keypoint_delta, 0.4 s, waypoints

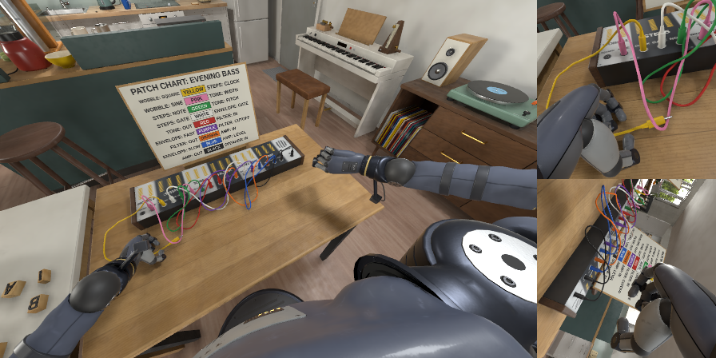R 189 431 447, -26 34 90, -96 -2 -27, 19, tips 17 23 107, 17 71 108, 6 43 75, -10 40 66, -22 39 59. L -346 593 188, 30 91 27, 68 -1 -73, 11, tips 17 -29 106, 18 -65 108, 7 -44 74, -10 -40 66, -21 -39 59. Base. Camera 604, 0 78 63, 100 0 0

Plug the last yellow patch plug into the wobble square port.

R500500500504500501495500499t500499500i500500500m500500499r500500500l501500500 L502518500496500504508500493t500495500i500508500m500500500r500500500l500500500 B500500500
